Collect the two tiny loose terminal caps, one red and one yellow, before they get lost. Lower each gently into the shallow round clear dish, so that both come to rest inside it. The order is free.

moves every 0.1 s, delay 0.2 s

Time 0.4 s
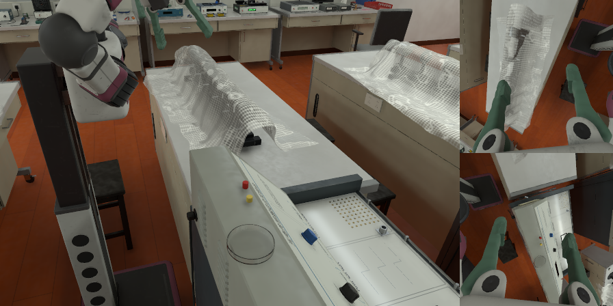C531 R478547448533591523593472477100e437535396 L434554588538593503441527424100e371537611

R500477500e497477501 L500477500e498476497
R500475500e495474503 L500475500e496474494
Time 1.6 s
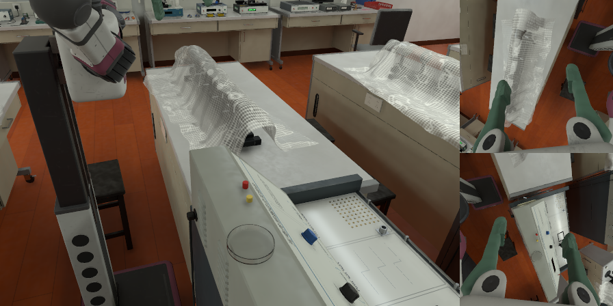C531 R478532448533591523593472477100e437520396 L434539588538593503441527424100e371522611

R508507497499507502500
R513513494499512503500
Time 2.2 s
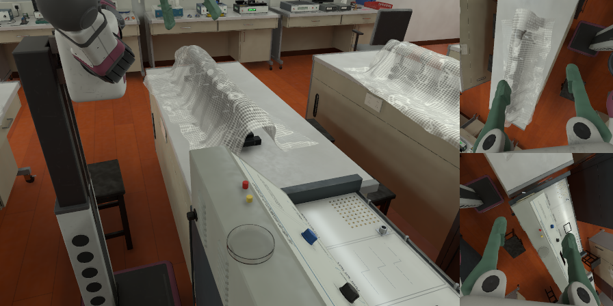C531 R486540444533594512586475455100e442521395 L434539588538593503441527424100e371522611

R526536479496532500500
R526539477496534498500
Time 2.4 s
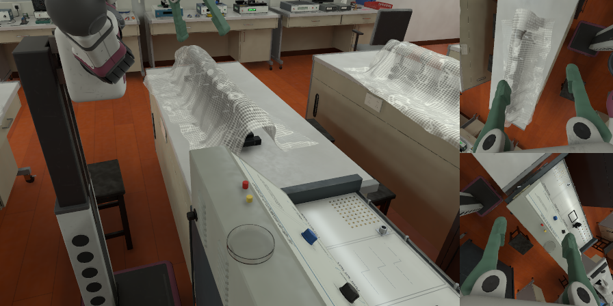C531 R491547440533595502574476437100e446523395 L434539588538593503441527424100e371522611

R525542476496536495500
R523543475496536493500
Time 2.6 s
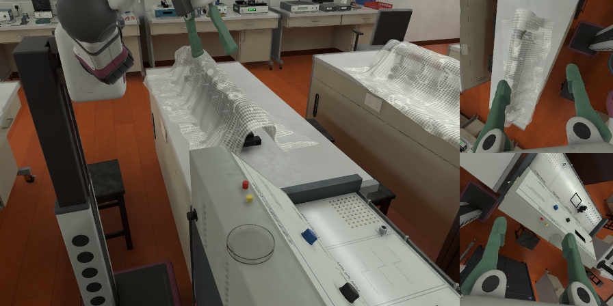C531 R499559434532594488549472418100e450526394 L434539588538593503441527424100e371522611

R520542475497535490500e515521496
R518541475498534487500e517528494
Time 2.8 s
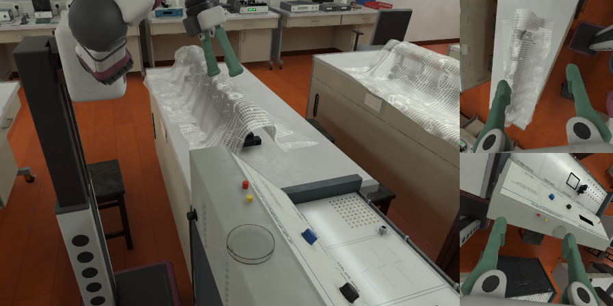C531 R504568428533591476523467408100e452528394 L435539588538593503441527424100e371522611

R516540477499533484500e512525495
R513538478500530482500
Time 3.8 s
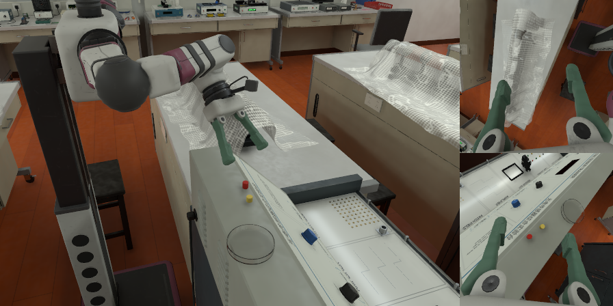C531 R513601411547571447430494429100e458553389 L434539588538593503441527424100e371522611

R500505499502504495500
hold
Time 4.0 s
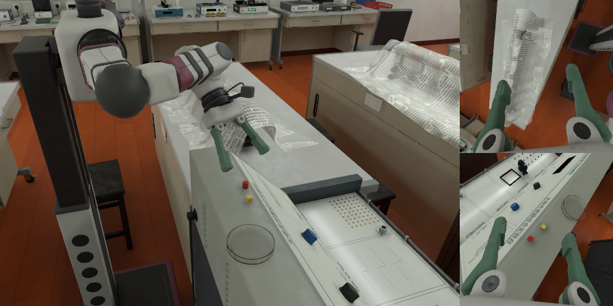C531 R513603410548570447426499433100e458554389 L434539588538593503441527424100e371522611

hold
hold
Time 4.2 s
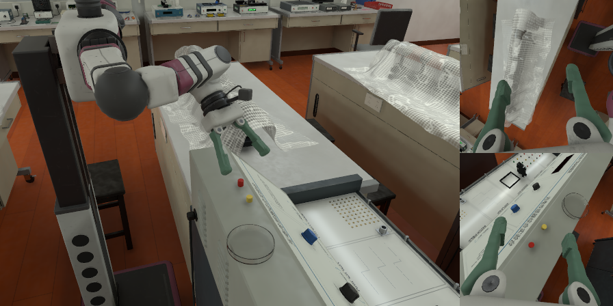C531 R513603410548569446426500433100e458555389 L434539588538593503441527424100e371522611

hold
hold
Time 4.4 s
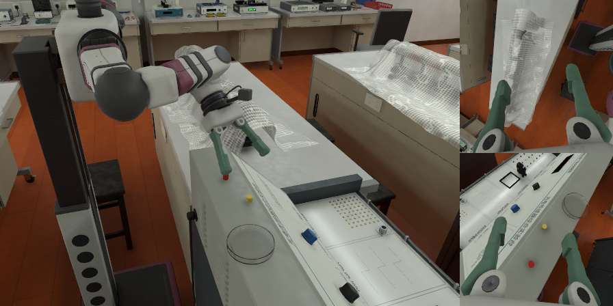C531 R513603411548569447426500433100e458555389 L434539588538593503441527424100e371522611

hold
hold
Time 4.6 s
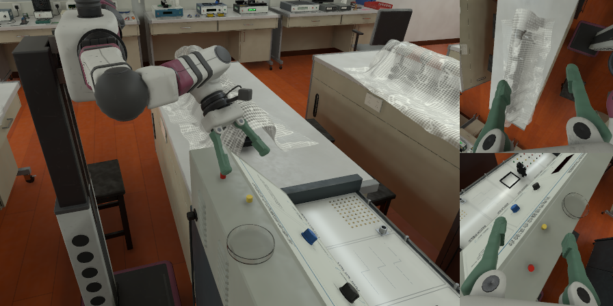C531 R513603411548569447426500433100e458555389 L434539588538593503441527424100e371522611

R489501508504500504460
R478502517508500507460
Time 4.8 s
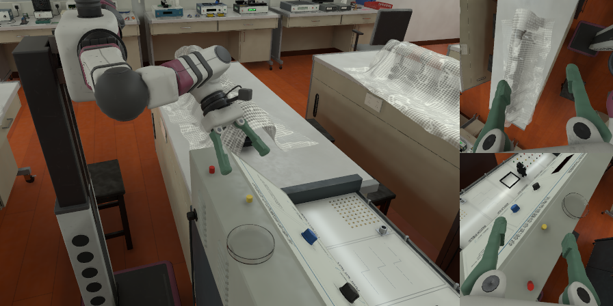C531 R512603411548570447426500433100e458555389 L434539588538593503441527424100e371522611

R471503522511500509460
R469506525512500511500
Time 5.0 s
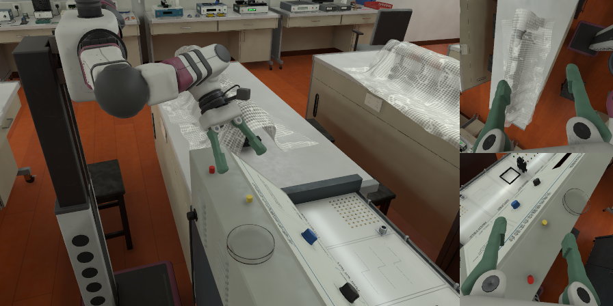C531 R508604414545575451426500433100e458552389 L435539588538593503441527424100e371522611

R471514523511501511500
R477522518510501509460
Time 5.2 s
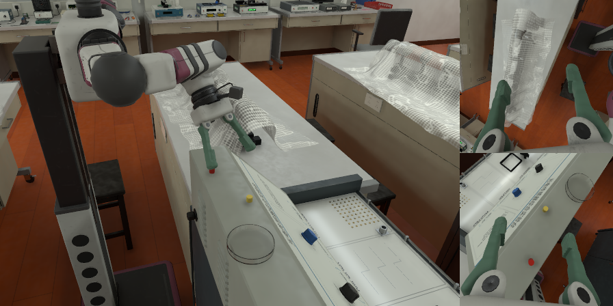C531 R500605421537583459426500433090e457548389 L434539589538593503441527424100e371522611

R487525510506500505460
R495523504502500502460
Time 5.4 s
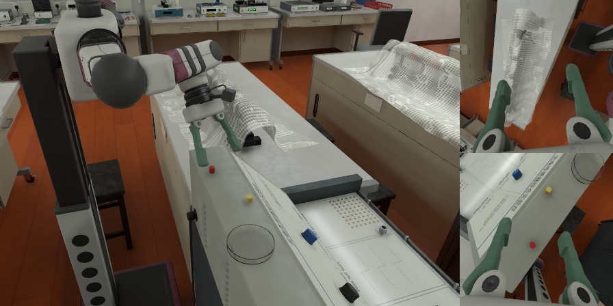C531 R496611424532588464425500433072e457552389 L434539589538593503441526424100e371522611

R499516501501500501462
R500508500500500500460
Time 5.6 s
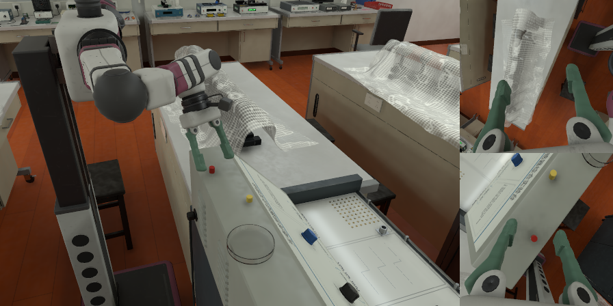C531 R495615424531588465425500433059e458560388 L434539588538593503441526424100e371522611

R500503500500500500460
R499502501 L499500501
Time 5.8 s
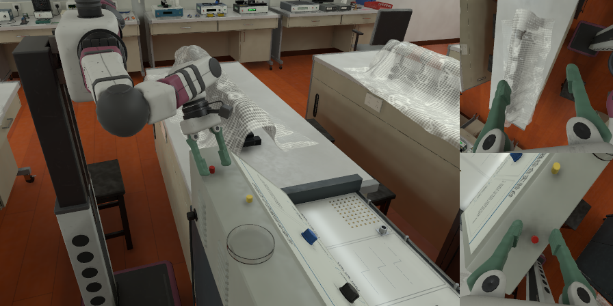C531 R495617424531588465425500433041e457563388 L435539588538593503441527424100e371522611

hold
hold
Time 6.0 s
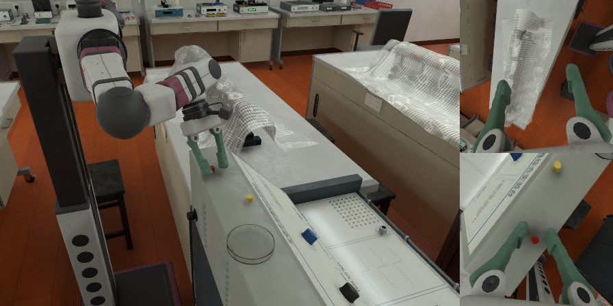C531 R495617424531588465425500433023e457564388 L434539588538593503441527424100e371522611

R501500499
hold
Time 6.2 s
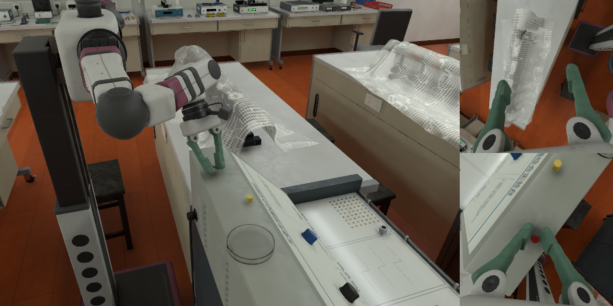C531 R495617425531588465426500433011e457564388 L434539588538593503441527424100e371522611

hold
hold
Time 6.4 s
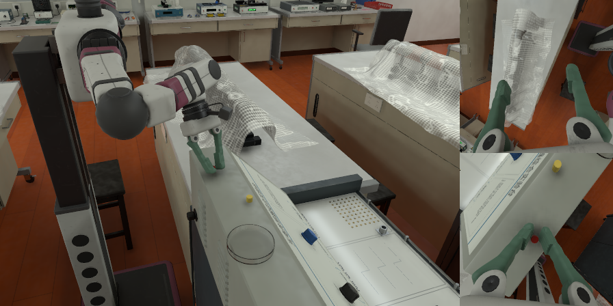C531 R495617424531589465425500433011e457564388 L434539588538593503441527424100e371522611

R500492497500505500500
R501485493500510500500
R503485489500513500500
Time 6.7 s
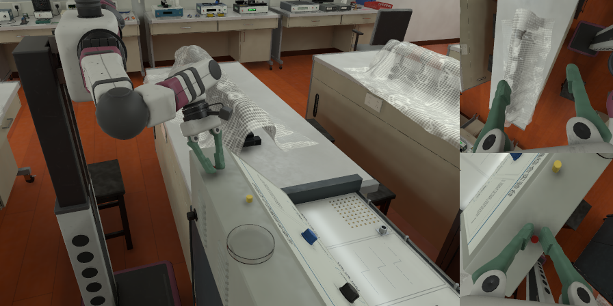C531 R495617424531589465425500434011e457562388 L434539588538593503441527424100e371522611

R504489484499516500500
R504492481499518500500
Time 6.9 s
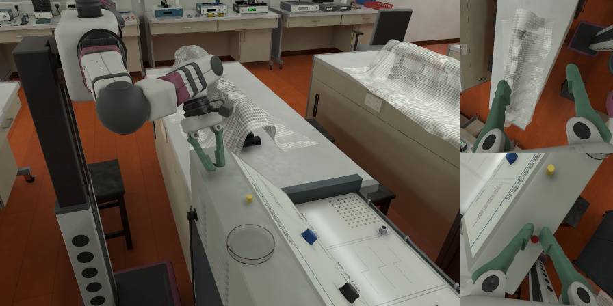C531 R496612422526588462418500443011e458558388 L434539588538593503441527424100e371522611

R504494480500518500500
R505496479500518500500
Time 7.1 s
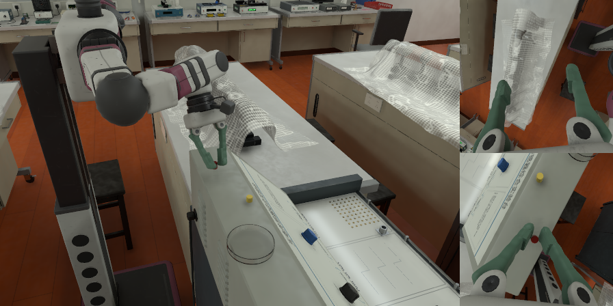C531 R496611419522588459412500452011e458556388 L434539588538593503441527424100e371522611

R505497479500517500500
R505497477500517499500
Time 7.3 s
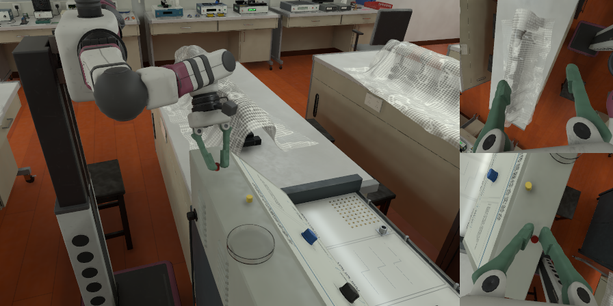C531 R498610414516588456406500465011e457553388 L434539588538593503441527424100e371522611

R505497475499518499500
R507497472499518500500
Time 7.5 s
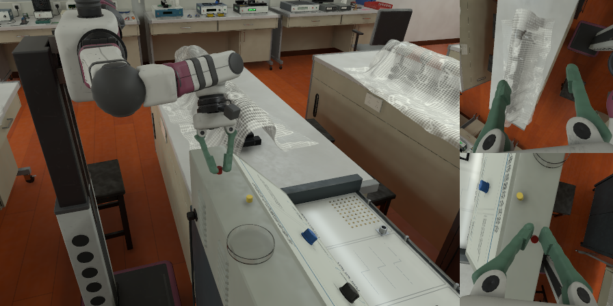C531 R499609409510588455403500478011e456550389 L434539588538593503441527424100e371522611

R509498467500517500500
R511498459500514500500
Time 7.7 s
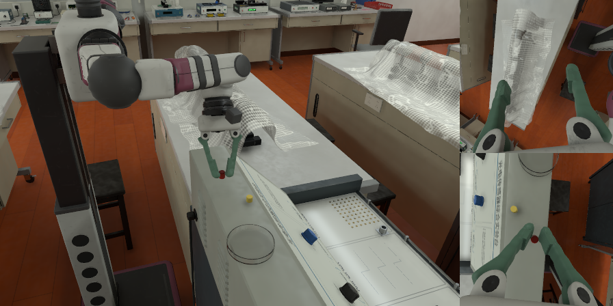C531 R501608402502588453400500495011e456550388 L434539588538593503441527424100e371522611

R512499453499511500500
R514500451499507500500
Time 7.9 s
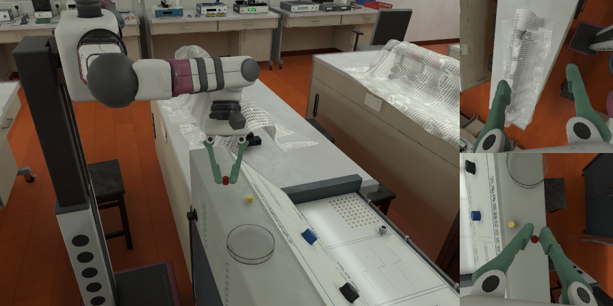C531 R503608393496588453400500507011e455547389 L435539588538593503441526424100e371522611

R514500451
R514501455500499499500
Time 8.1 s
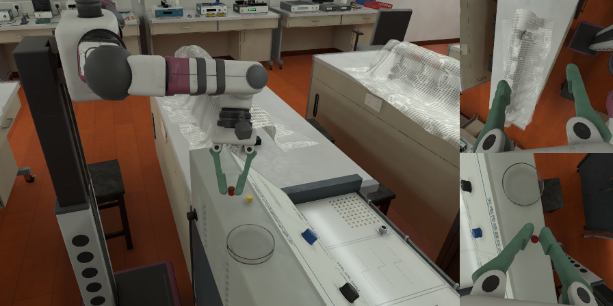C531 R505608385494588453401499512011e455547389 L435539588538593503441526424100e371522611

R512502461499498499500
R510503470499497500500
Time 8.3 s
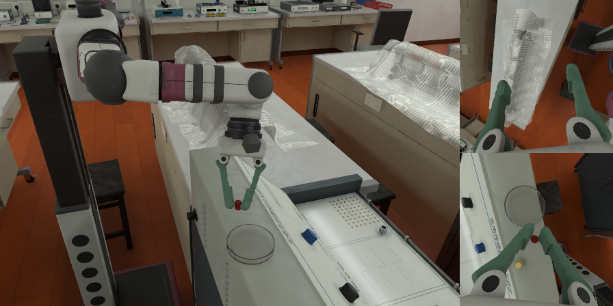C531 R508608374493588454401499514011e455549388 L434539588538593503441526424100e371522611

R507504480499497500500
R504502490
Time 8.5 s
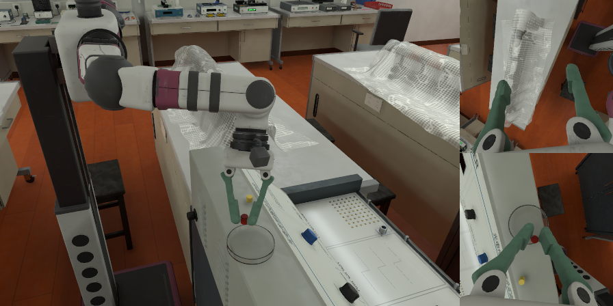C531 R511609366494589454401500513011e456553388 L434539588538593503441527424100e371522611

hold
hold
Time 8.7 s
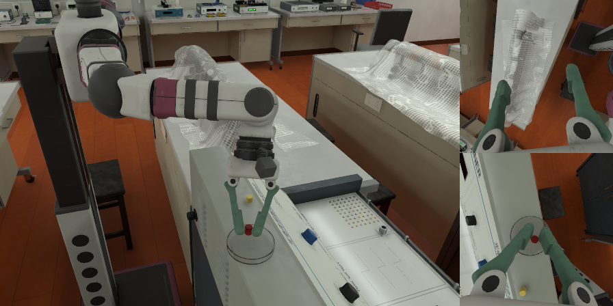C531 R512610362494589454401499511011e456554388 L435539588538593503441527424100e371522611

hold
hold
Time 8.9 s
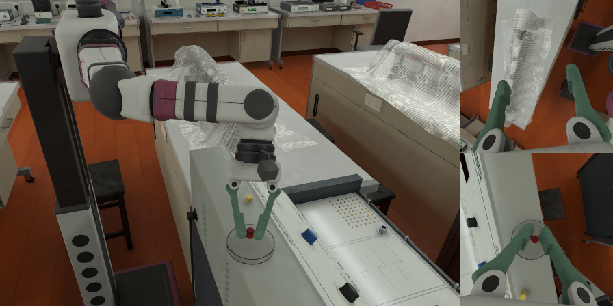C531 R512609362495588453401500511011e456554388 L435539588538593503441527424100e371522611

hold
R501507499
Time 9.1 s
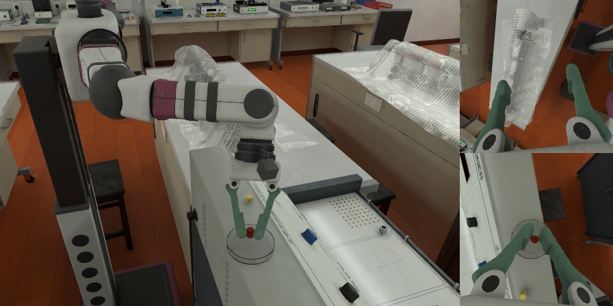C531 R512609362495588453401500510011e456554388 L434539588538593503441527424100e371522611

R501513499
R501514499
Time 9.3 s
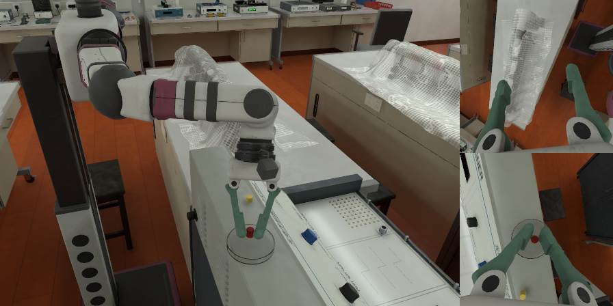C531 R512611362495588453401500510011e456555388 L434539588538593503441527424100e371522611

R501512500
R500508501
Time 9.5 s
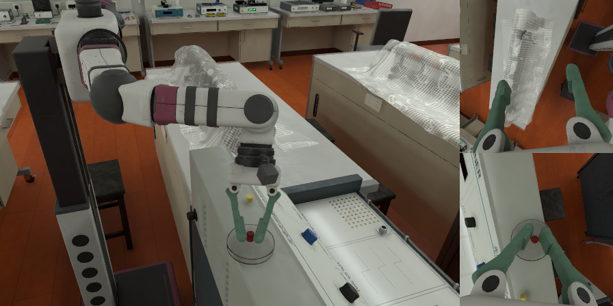C531 R512614362495588453401500511011e456558388 L434539588538593503441527424100e371522611

R500504500500500499512
R500501500
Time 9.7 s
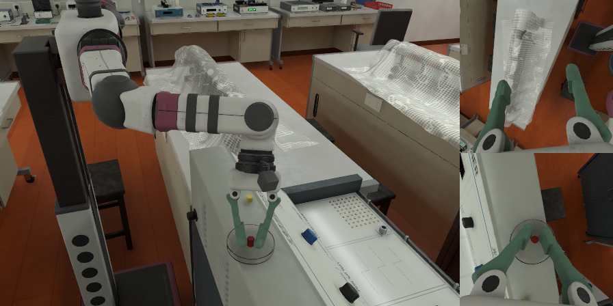C531 R513616362495588453401500510011e456559388 L435539588538593503441527424100e371522611

R500500500500500500500
hold
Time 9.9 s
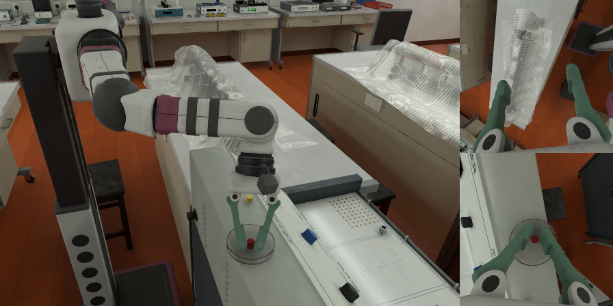C531 R513616362495588453401500511011e456559388 L435539588538593503441527424100e371522611

R500500500
hold
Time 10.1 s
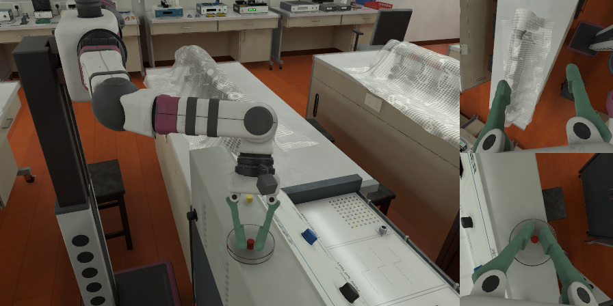C531 R513616362495588453401500510015e456560388 L434539588538593503441527424100e371522611

hold
hold
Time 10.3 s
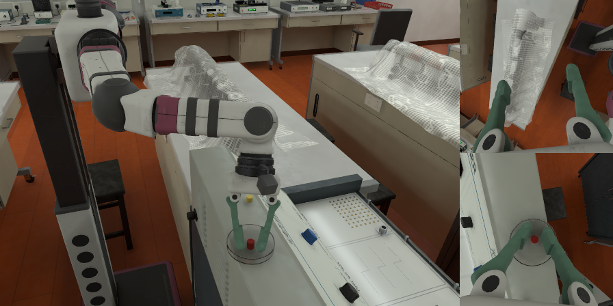C531 R513616362495588453401500511023e456560388 L434539588538593503441527424100e371522611

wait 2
R500491502
R500482505500499500524
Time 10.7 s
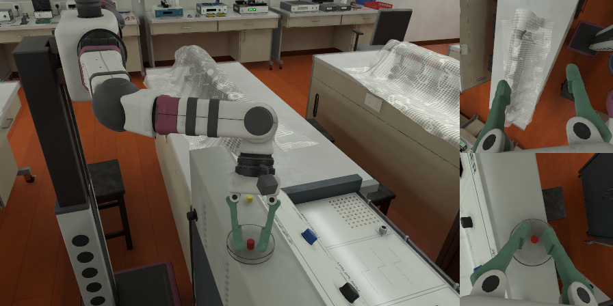C531 R512616362495588453401500510023e456559388 L434539588538593503441527424100e371522611

R501478516498496500500
R501479527496492499500
